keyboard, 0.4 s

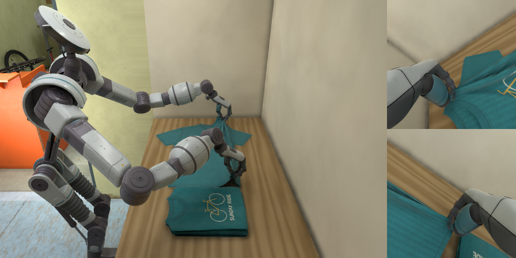R 192 918 1208, 0 100 0, 100 0 0, 0, tips 23 51 151, 29 71 154, 6 69 153. L 192 919 1824, 0 100 0, -100 0 0, 0, tips 24 -52 151, 31 -72 154, 5 -69 153. Base. Camera 994, -1 48 88, 100 1 0

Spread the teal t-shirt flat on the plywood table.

R> a27 r45 middle -1 -1 0 L> a27 r45 index -1 1 0 middle 0 2 0
